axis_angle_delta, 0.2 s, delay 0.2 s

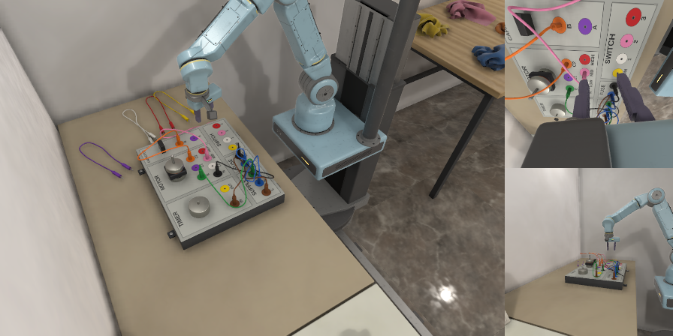R 516 -4 177, 2 -8 -100, -97 -25 0, 38. Base. Camera 796 850 918, -32 -59 -74, -87 49 -2

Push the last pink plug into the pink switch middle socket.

position: -2.0 -5.3 0.0; rotation: 0.63 0.24 0.74 17.4
base: 0.0 0.0 0.0
